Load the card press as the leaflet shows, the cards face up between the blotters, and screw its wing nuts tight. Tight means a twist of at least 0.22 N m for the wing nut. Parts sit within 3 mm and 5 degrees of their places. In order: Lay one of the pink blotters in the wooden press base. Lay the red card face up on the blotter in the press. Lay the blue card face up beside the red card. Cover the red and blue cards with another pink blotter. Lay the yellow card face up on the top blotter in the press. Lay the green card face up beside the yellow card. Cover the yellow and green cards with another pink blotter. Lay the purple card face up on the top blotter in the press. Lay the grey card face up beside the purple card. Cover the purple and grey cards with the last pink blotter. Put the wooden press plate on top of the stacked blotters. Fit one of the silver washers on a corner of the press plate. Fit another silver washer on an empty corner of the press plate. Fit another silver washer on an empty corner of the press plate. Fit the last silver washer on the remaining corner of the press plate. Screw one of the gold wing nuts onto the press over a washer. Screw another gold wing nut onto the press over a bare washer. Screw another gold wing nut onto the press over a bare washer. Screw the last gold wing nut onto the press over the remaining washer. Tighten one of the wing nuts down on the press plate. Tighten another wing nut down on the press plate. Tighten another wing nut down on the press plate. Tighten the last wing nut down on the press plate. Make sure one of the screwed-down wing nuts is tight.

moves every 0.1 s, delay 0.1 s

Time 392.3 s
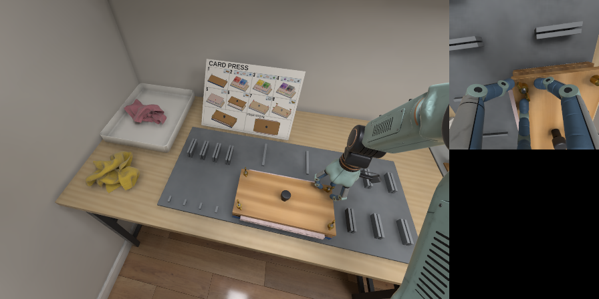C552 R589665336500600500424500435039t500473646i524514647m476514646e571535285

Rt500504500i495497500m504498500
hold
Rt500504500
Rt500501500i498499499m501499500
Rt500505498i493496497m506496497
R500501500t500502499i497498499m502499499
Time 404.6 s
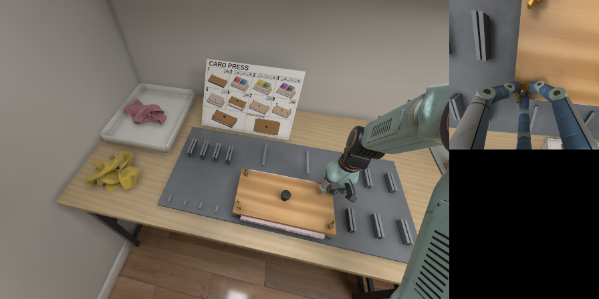C552 R588666336500600500418500557015t500483647i510506648m485509647e572535285

Ri494496499
R502503501i497498499m501500500
R502503501t500508497i490494494m508495496
Rt500514493i483489488m515491491
R502502501500500500500t500517491i478486484m520489488
Rm518489489
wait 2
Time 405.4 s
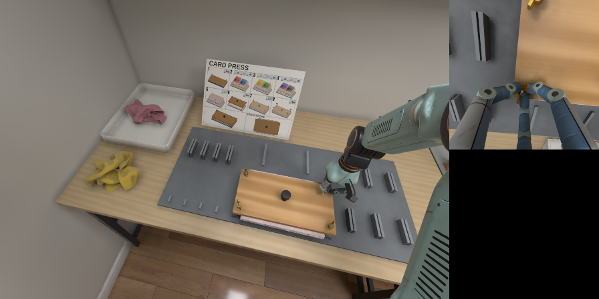C552 R588666336499600499418500557010t500486646i508506647m488508645e572535285

R501502501500511499500
R501502501500530499500
R502502501500543499500
R502502501500548500500
R502503500500548500500i477491486m514486489
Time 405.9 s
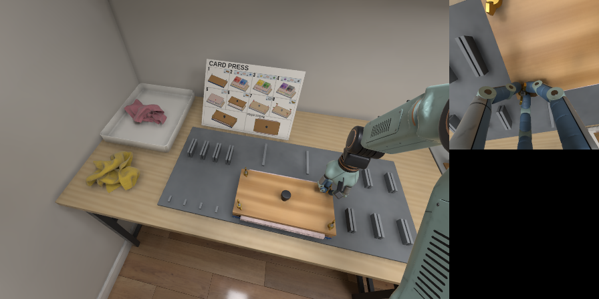C552 R588666336499600500461500592010t500486646i510502646m490510645e572536285

R502503500499549499500
R501503500499549499500i476494486m512484490
R501502499500549499500
R502502498500549500500
R501503498500549500500i476495486m512482489
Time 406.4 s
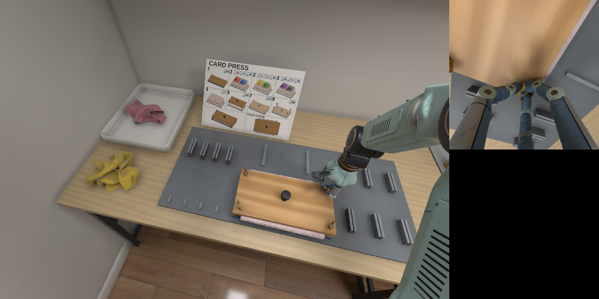C552 R589666336499600500548501588010t500486646i510502646m490510645e572536285

R501503498499549500500
R501503497499549500500
R500503497499550499500i476496486m512482489
R500502497499550499500
R499502497499542500500
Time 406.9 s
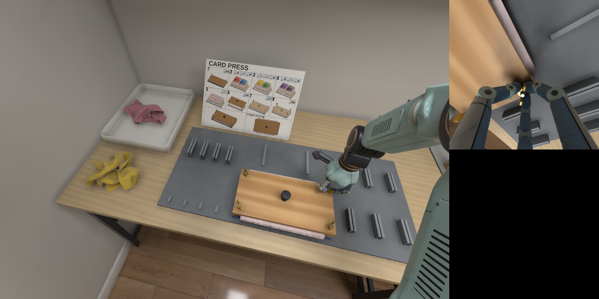C552 R589667336500600500599500516009t500486646i509504646m489510645e572536285

R499503497499530500500m513481489
R498503496499521500500
R498503496499518500500t501514493i476496487
R498502497499518500500
R498503497499518501500
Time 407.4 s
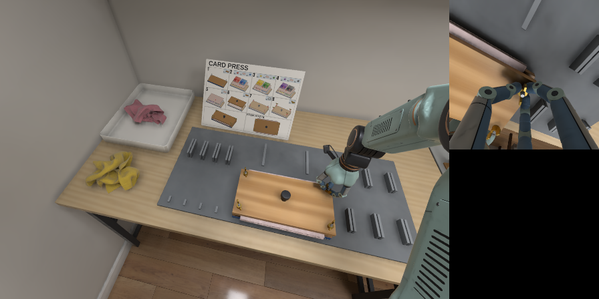C552 R589667336500600500597500476009t500487646i509504646m488509645e572536285

R497503497500518501500t501514492m513480488
R497503497499518500500
R497503497499514500500t501514492i475497486m511477488
hold
R496503496499503500500
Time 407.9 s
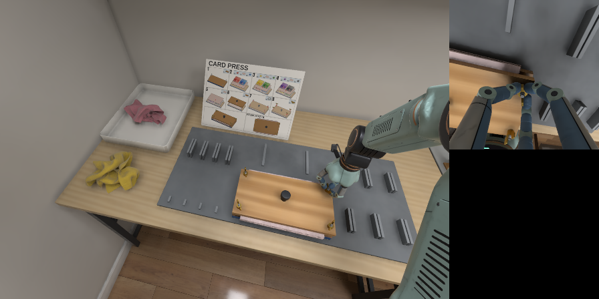C552 R589667336499600500587501451009t500487646i505507646m490511645e572536285

Rt501514492i480494488m510475488
Rt501515493i483491489
hold
R496502497499504501500
R498503498499509501500t501515492i484490489
R498503498499509500500
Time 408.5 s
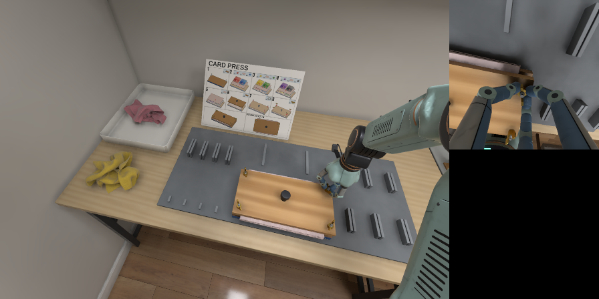C552 R589667336499600500586501449009t500486646i504509646m490510645e572536285

hold
hold
hold
R498503499500495500500
R498503499500488500500t501516491i484491489m508476489
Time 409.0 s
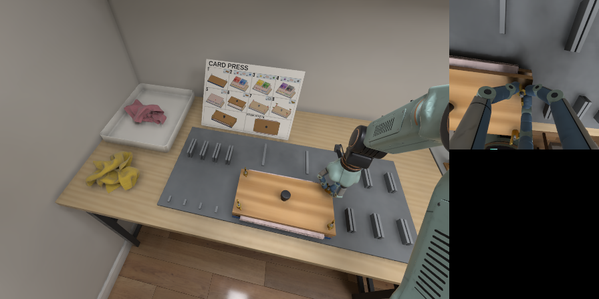C552 R590667336499600500583501444009t500486646i505507646m491511645e572536286

R498503499499484500500
R498503498499484500500t501516491i486490490
R498502498499490500500
Rt501516492i489489492m513479488
hold
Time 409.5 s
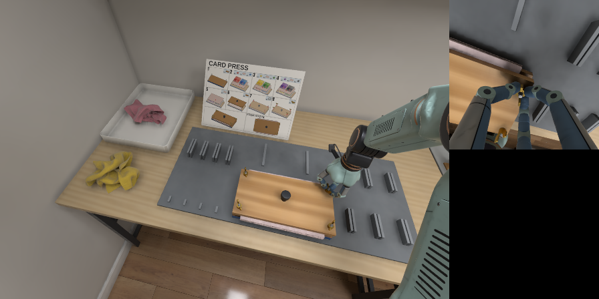C552 R590667337499600500594501465009t500485646i502507645m486508646e573536286

R498502497500500500500
Ri491489492
hold
Rt500513494i493492495m513489492
Rt500504498i497497498m504495497
Rt500499500i501501500m499500500
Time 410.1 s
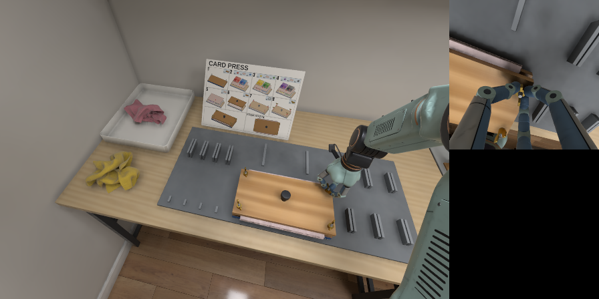C552 R590667337499600500594501465009t500485646i503506645m487508646e573536285

Rt500497500i502501499m497501500
Rt500495500i504502499m495501500
Rt500489500i516506500m489503500
Rt500488501i519506501m487504501
Rt500488501m487504501
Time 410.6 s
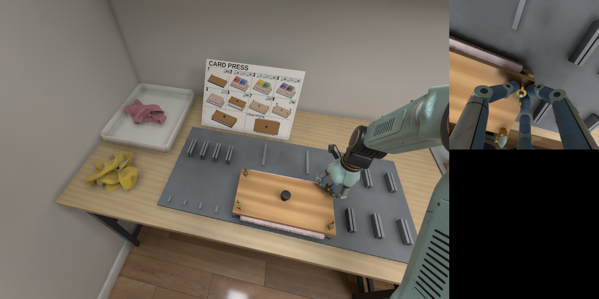C552 R590667336499600500594501465023t500479645i512510645m482512645e573536286

Rt500491502i512503502m490502502
Rt500501500i499498500m501499500
Rt500510497i489493496m513493496
Rt500517495i480488492m521489492
R500502500t500515494i482489491m519490491
